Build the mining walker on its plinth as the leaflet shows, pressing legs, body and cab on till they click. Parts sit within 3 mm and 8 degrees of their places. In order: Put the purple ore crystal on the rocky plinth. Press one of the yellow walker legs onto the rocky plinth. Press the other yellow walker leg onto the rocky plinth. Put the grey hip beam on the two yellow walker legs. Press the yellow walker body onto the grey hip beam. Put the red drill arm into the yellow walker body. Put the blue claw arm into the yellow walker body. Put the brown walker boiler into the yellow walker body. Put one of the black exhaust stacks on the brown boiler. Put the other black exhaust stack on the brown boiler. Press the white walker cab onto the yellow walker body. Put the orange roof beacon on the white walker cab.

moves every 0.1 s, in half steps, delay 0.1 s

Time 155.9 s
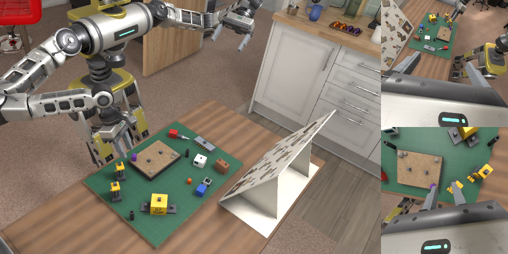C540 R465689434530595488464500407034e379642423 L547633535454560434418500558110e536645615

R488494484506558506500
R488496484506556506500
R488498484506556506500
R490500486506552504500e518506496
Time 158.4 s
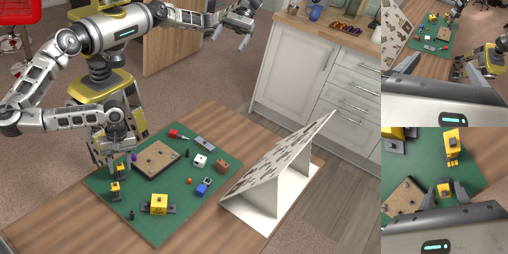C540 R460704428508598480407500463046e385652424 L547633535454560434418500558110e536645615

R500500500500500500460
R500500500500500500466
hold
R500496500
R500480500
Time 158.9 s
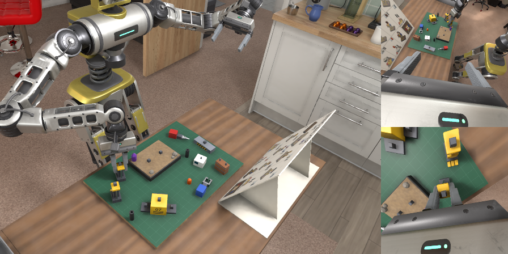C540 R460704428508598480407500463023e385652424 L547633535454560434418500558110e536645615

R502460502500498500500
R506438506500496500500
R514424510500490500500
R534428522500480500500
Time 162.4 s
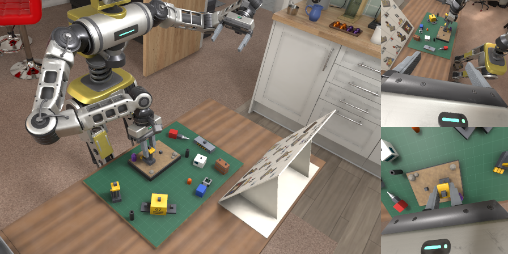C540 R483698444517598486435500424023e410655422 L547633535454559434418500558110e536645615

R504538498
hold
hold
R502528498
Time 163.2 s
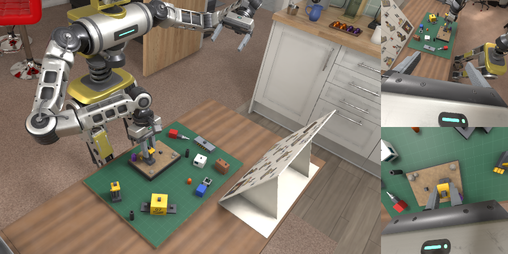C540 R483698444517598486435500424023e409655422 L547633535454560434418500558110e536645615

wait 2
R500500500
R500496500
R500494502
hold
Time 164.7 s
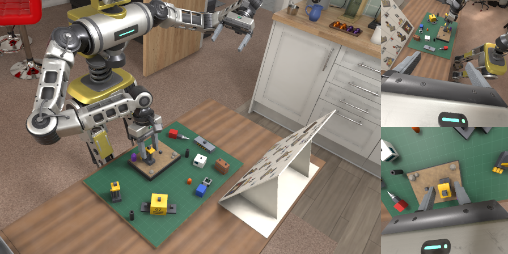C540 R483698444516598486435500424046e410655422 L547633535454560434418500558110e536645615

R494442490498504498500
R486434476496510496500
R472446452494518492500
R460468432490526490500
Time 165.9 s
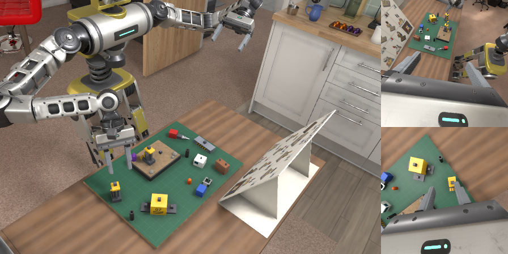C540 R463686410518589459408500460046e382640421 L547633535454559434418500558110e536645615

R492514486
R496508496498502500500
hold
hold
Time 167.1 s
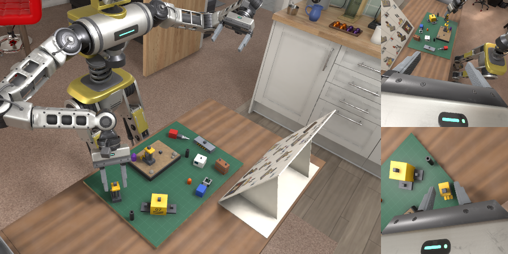C540 R460701406517588455406500465046e380643423 L547633535454560434418500558110e536645615

R500510500
R500504500
hold
R500500500
hold
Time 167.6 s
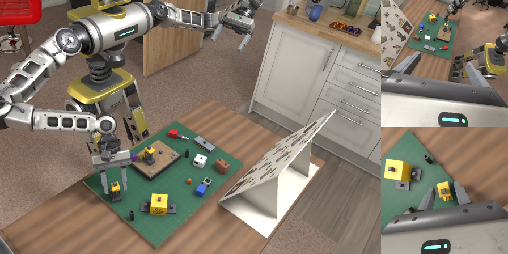C540 R460703406517588455406500465046e380644423 L547633535454560434418500558110e536645615

hold
hold
R500500500500500500460
R500500500500500500460
R500500500500500500460
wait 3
R500500500500500500477
hold
R500490500
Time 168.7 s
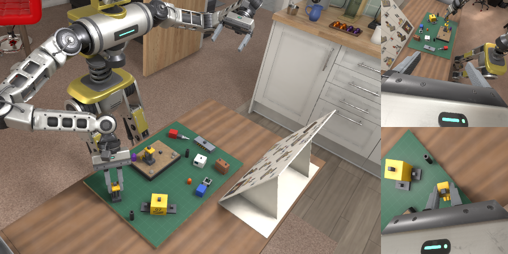C540 R460703406517588455406500465023e380644423 L547633535454560434418500558110e536645615

R500470500
R502446502
R506426506500498500500
R512416520500494500500e510480492
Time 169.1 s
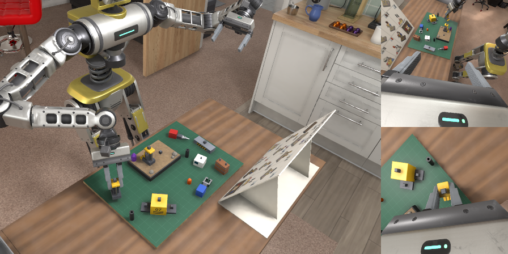C540 R460697406517588455406500465023e380642422 L547633535454560434418500558110e536645615

R524414536500488500500e524486488
R538424554500484500500
R548440568500480500500
R554454578500476500500
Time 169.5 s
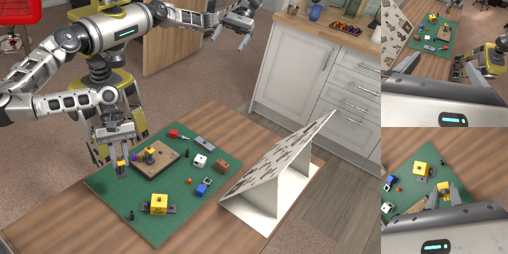C540 R465679414521588456409500458023e385640420 L547633535454560434418500558110e536645615

R556466582500476500500
R558478586500476500500e592518494
R560488588500474500500e594498496
R560498588500474500500e588480496
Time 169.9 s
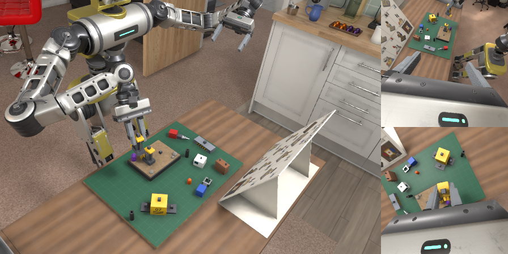C540 R478671432528588461419500442023e403645418 L547633535454560434418500558110e536645615

R560514586500474500500e580476498
R552536576502476500500e566498508
R538560558502482500500e544526514
R524572538500490500500
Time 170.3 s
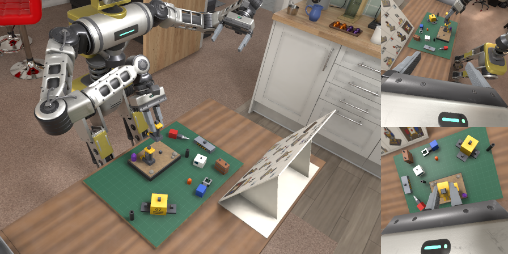C540 R490674450535588466431499427023e422642418 L547633535454560434418500558110e536645615

R512570518500494498500
R504558506
R498542500
R498524500
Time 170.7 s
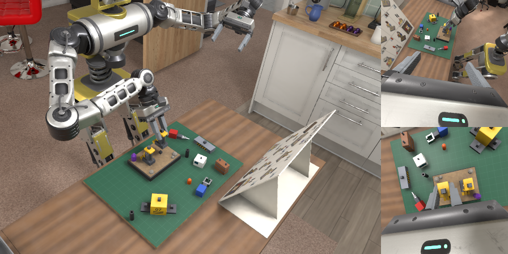C540 R494689455537587469435500424023e424649421 L547633535454560434418500558110e536645615

R500512500
hold
hold
hold
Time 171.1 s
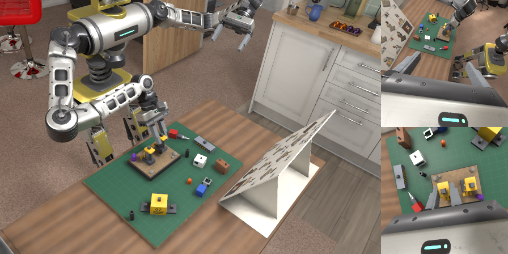C540 R493693455537588469435500424023e423651421 L547633535454560434418500558110e536645615

hold
R500504500
R500510498
R500512498
R500510500
R500510500
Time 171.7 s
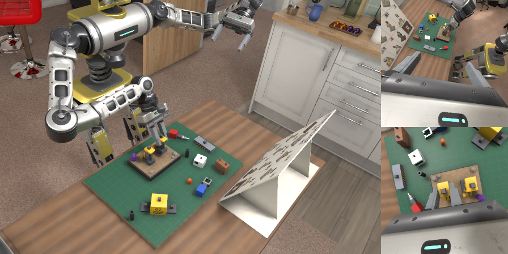C540 R493694455537588469435500424023e422652422 L547633535454560434418500558110e536645615

R500512500
R500514500
R500518500
R500512500
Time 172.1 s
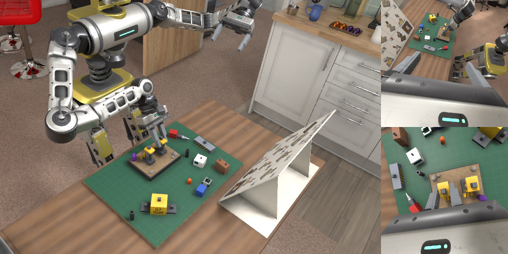C540 R493697455537588469435500424023e422653422 L547633535454560434418500558110e536645615

hold
hold
R502514498
R504524496
R506532496
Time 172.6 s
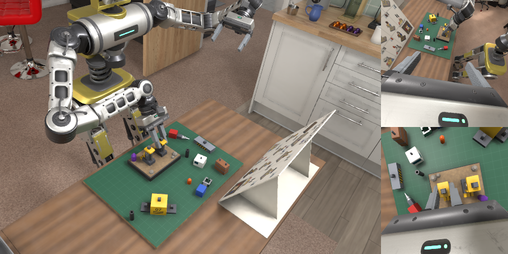C540 R493698455537587469435500424023e422653422 L547633535454560434418500558110e536645615

R506540494
R506540494502500502500
hold
R504528496
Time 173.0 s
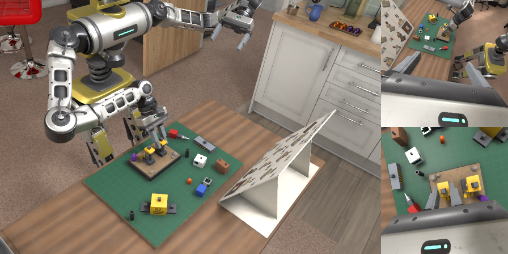C540 R493698455538587468435500424023e421654422 L546633536454559434418501558110e536645615

R502518498
R502512498
R500508500
R500506500
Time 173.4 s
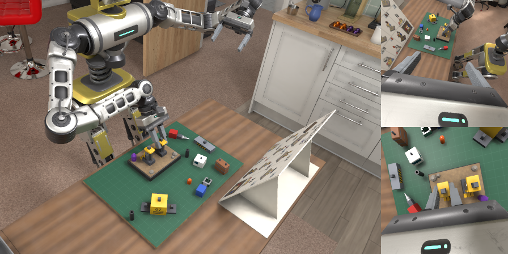C540 R493698455538587468435500424023e421654422 L547633535454560434418500558110e536645615

hold
hold
R500500500
R500496500
hold
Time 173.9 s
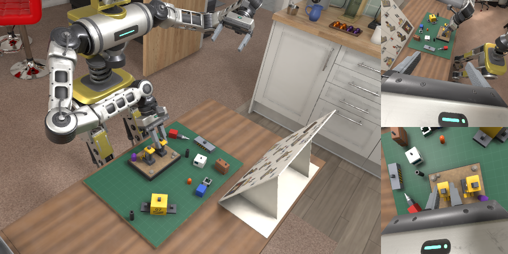C540 R493698455537587468435500424023e421654422 L547633535454560434418500558110e536645615

R500496502
hold
hold
R498496502500500500531
hold
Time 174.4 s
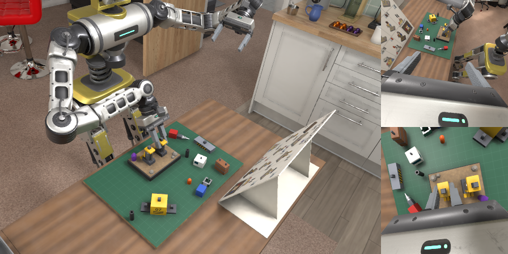C540 R494698455537588469435500424023e422653422 L547633535454560434418500558110e536645615

R498498500
hold
R500498498
R500480500
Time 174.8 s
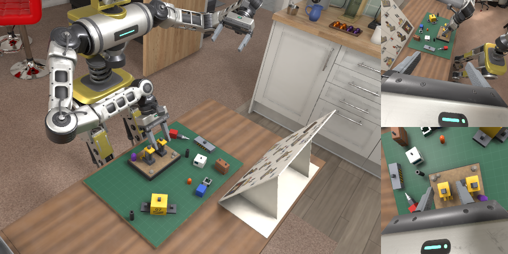C540 R493697455537588469435500424054e422653422 L547633535454560434418500558110e536645615

R504460502e516478496
R516444508
R534442516500502500500
R558466530498502500500
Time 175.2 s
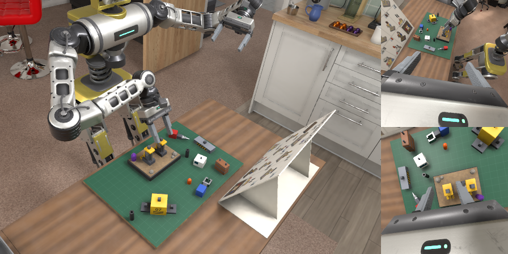C540 R496687456537587469435500424054e425650421 L547633535454560434418500558110e536645615

R580494540496502498500e590498536
R586516542498504496500e588488540
R586528542498504496500e578492542
R584536540498502496500
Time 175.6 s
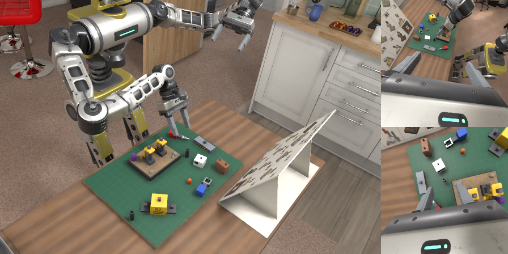C540 R513687465537586466433500426054e443647428 L547633535454560434418500558110e536645615

R580540540498502496500
R572540536498502498500
R560538530498502498500
R544532520
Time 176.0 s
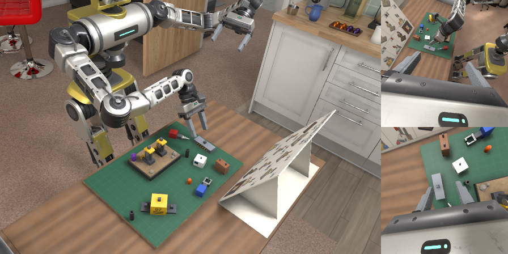C540 R529695473538585464432499427054e457650440 L547633535454560434418500558110e536645615

R528526512
R512516506500500498500
R504508502
R500504500
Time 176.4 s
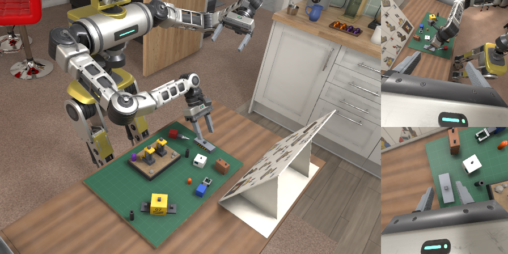C540 R535700475538585463431500427054e461652446 L547633535454560434418500558110e536645615

hold
hold
R500502500
R500512500
R500524500
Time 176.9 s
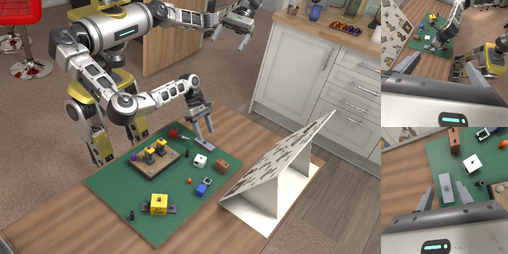C540 R535700475539585463431500427054e461652446 L547633535454560434418500558110e536645615

R500534500
R500538500500498500500
R500536500
R500528500
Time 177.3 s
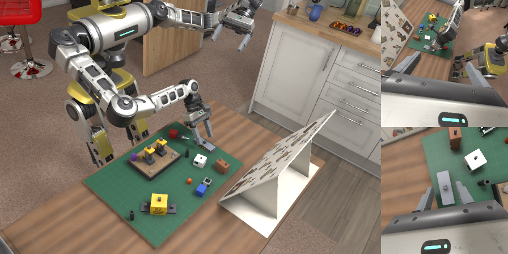C540 R535707475539585464432500427054e460655447 L547633535454560434418500558110e536645615

R500518500
R498508500
R500502500
hold
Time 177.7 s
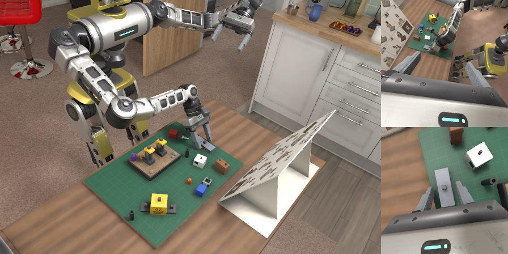C540 R534711475539585464432500427054e460657447 L547633535454560434418500558110e536645615

R500500500
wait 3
R500500500500500500460
R500500500500500500460
R500500500500500500460
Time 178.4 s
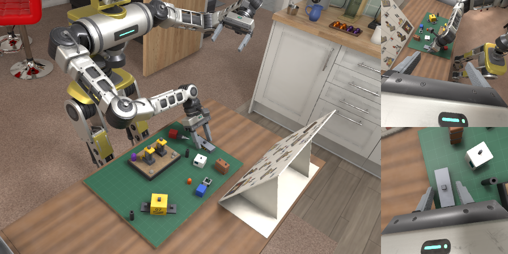C540 R534711475539585464432500427043e460657447 L547633535454560434418500558110e536645615

R500500500500500500490
R500488500500500500490
R500466500500500500490
R496440498500498500500
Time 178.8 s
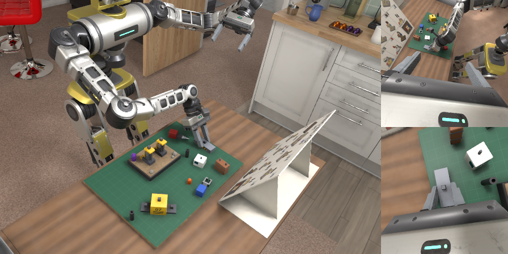C540 R534710475539585464432500427031e460657447 L547633535454560434418500558110e536645615

R490420494500492500500
R480410488500478500500
R466416480500462500500
R454432472500450500500
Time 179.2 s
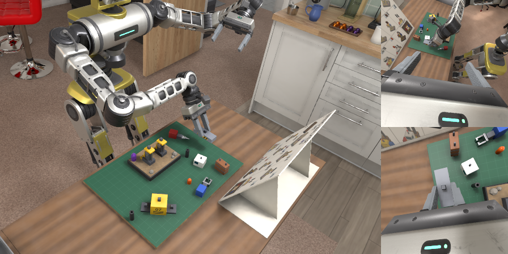C540 R532694474542585467438500421031e458649441 L547633535454559434418500558110e536645615

R450450470500446502500
R448462472500446502500
R448470474500446500500e408472444
R446476472500446500500e404472452
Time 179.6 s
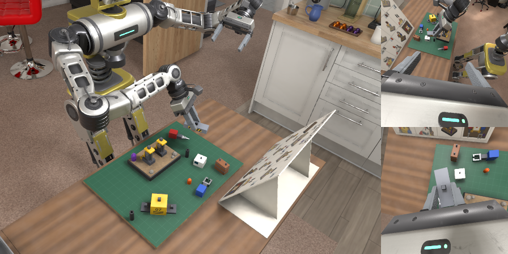C540 R521682468551585486473500404031e442642426 L547633535454559434418500558110e536645615

R446482472500444500500e404476462
R446486472500444500500e406480472
R446486472500446500500
R444490472500446500500
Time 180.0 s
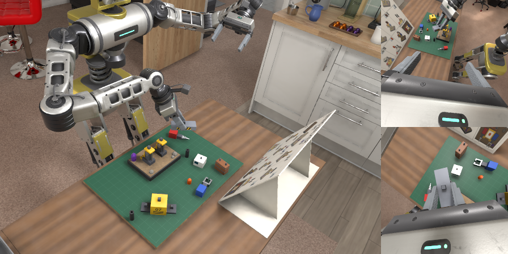C540 R509678462553585508515500401031e421637417 L547633535454559434418500558110e536645615

R442494472500444502500
R444496472500446500500
R446502474500448500500
R450514476500452500500
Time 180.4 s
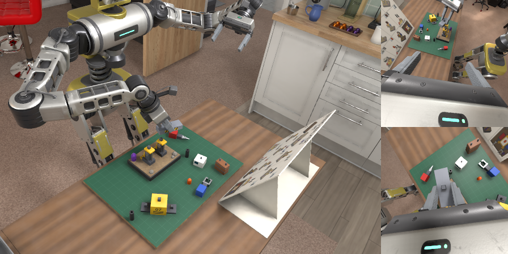C540 R497676456545585528552500415031e404634416 L547633535454559434418500558110e536645615

R458526480500460500500
R470534486500472500500
R486534492498486500500
R496526498
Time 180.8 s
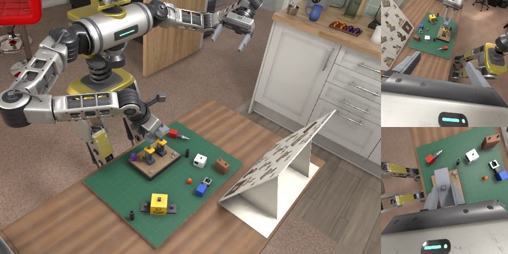C540 R488681451535584540575500434031e397635416 L547633535454560434418500558110e536645615

R500514500
R500506500
hold
hold
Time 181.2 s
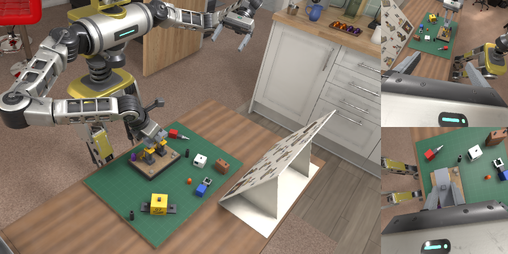C540 R487685451535585540576500435031e397636417 L547633535454560434418500558110e536645615

hold
R500504500
R500510500502498500500
R500512500
R500510500500500500500
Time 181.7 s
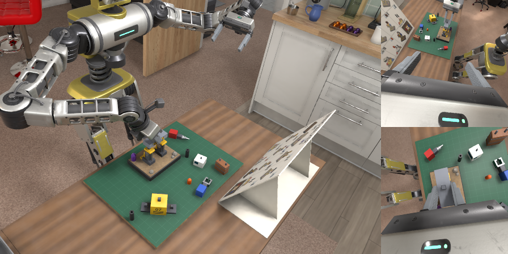C540 R487686451534585541576500435031e397637417 L547633535454560434418500558110e536645615

R500510500
R500512500
R500514500
R500516502
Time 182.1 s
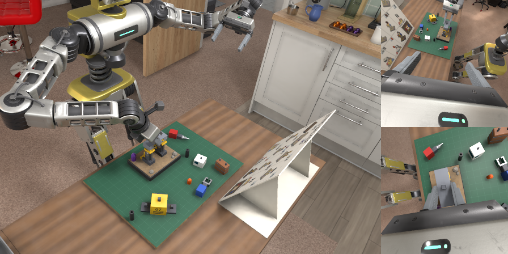C540 R487688451534585541576500435031e397638417 L547633535454560434418500558110e536645615

R500510502
hold
hold
R500504502500500500540
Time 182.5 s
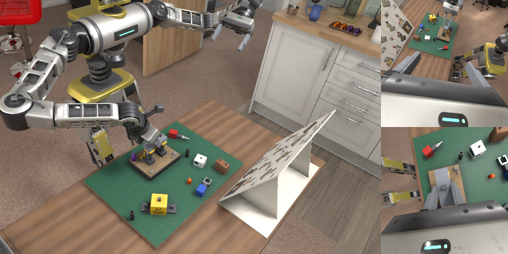C540 R487690451534585541576500435031e397638417 L547633535454560434418500558110e536645615

R500504502500500500540
R500504502500500500540
R502500500500500500511
R500496498
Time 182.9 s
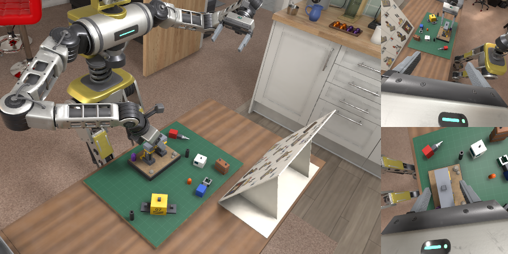C540 R487690451534585541576500435071e397638417 L547633535454560434418500558110e536645615

R500476496500498500500
R502458488498496500500
R506460458492484504500
R510474424488468510500e544484494
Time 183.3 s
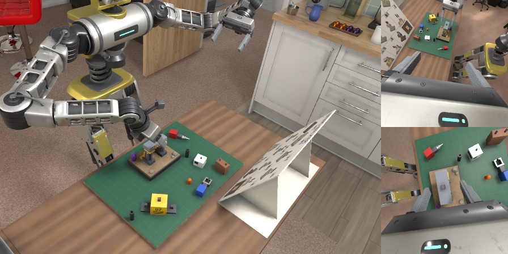C540 R488685449533585540578499438072e398637417 L547633535454560434418500558110e536645615

R514498398484460512500e562486494
R516518386480456510500
R518528382478454508500
R518532384476454508500
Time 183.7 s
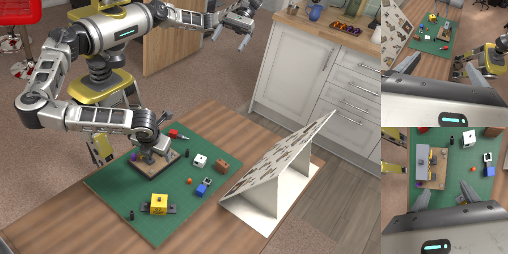C540 R491685426514592536593500464072e410635416 L547633535454560434418500558110e536645615

R516534394476458506500
R514534406480464504500
R510530430484474502500
R508526454488482500500
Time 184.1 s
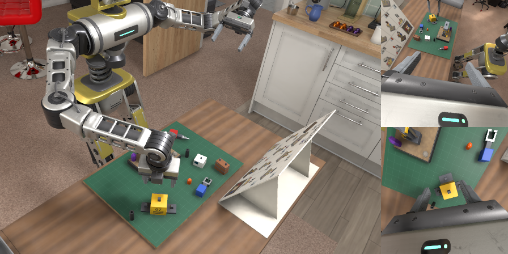C540 R494692405501597525600501493072e426635418 L547633535454560434418500558110e536645615

R504518476
R502512492
R500506496498500500500
hold
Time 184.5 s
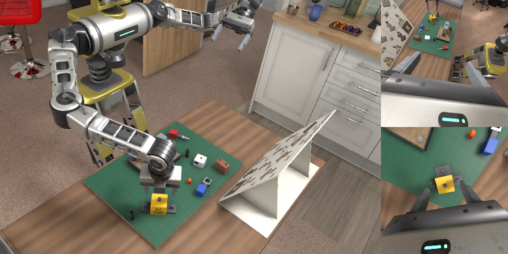C540 R495695400500598521600500499072e430635419 L547633535454560434418500558110e536645615

hold
hold
R498514500
R498528502
R498542502
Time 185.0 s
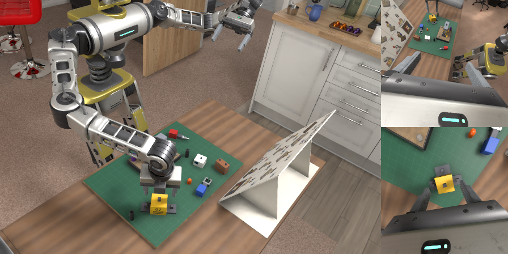C540 R495696400500598521600500499072e430636419 L547633535454560434418500558110e536645615

R500546500
R500542500
R500532500
R500520500
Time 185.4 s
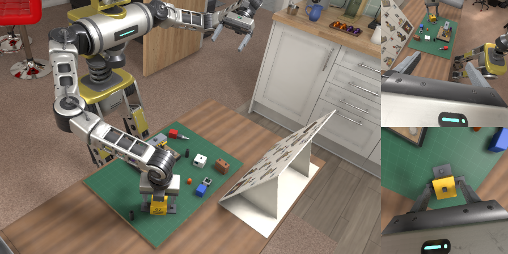C540 R495705400500598521600500499072e431640420 L547633535454560434418500558110e536645615

R500510498
R500504500
hold
hold
